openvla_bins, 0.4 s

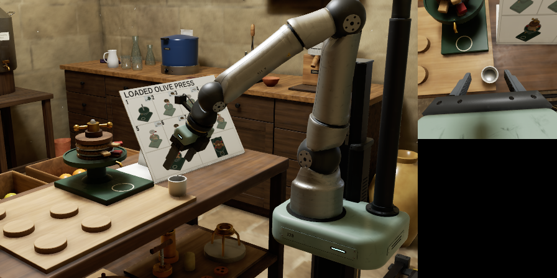R -82 58 1366, -42 72 55, 62 -22 75, 76. Base. Camera 548, -1 -96 -28

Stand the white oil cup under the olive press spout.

136 147 132 135 126 137 176 128 128 128
